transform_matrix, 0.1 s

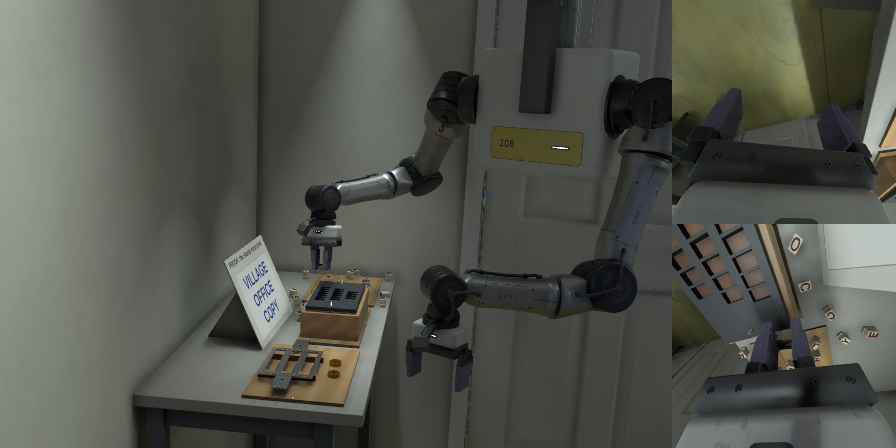R 149 -534 123, 13 11 -99, 36 -93 -5, 19. L 448 -2 57, 0 0 -100, 0 -100 0, 94. Base. Camera 1644 666 612, -78 -60 -19, -62 79 3
right matrix: 0.924 0.360 0.126 0.149 0.348 -0.931 0.105 -0.534 0.155 -0.054 -0.986 0.123; gripper: 0.019
left matrix: 1.000 0.000 0.000 0.448 0.000 -1.000 0.001 -0.002 0.000 -0.001 -1.000 0.057; gripper: 0.094
base: 0.000 0.000 0.000

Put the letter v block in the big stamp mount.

right matrix: 0.877 0.470 0.096 0.180 0.458 -0.880 0.126 -0.498 0.144 -0.067 -0.987 0.123; gripper: 0.000
left matrix: 1.000 0.000 0.000 0.449 0.000 -1.000 0.000 -0.002 0.000 0.000 -1.000 0.057
